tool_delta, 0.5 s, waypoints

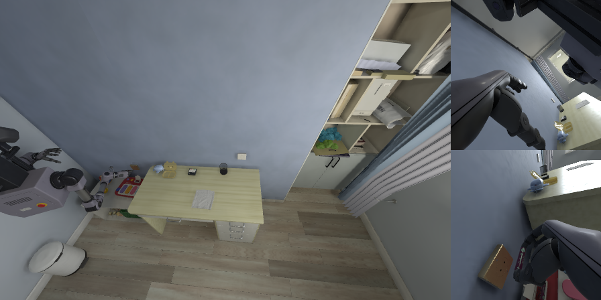R -1106 1330 1007, 3 64 77, 99 8 -10, 29, tips 15 15 124, 23 73 125, 5 45 63, -12 43 55, -28 41 51. L -1395 883 815, 83 54 9, -54 84 -4, 96, tips 15 12 123, 26 -104 125, 5 -107 125, -16 -107 122, -39 -101 104. Base. Camera 2035, -2 71 70, 100 3 0

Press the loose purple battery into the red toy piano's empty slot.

R499500501500500500485t502518497i498484497m500500500r500499500l500500500 L500502501t500500500i500498500r500499500l500498500
